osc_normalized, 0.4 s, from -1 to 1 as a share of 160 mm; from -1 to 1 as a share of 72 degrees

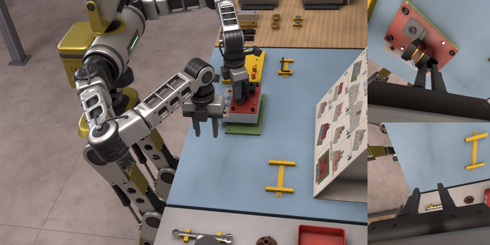R 395 -280 1079, 0 0 -100, 100 1 0, 40. L 438 1 1001, 0 1 -100, 45 -89 0, 12. Base. Camera 670 -1291 2017, -24 72 -65, 97 22 -12

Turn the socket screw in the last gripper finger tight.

[0.000, 0.000, 0.000, 0.000, 0.000, 0.000, 0.27, 0.003, -0.002, 0.000, -0.002, -0.002, -0.016, 0.51, 0.000, 0.000, 0.000]
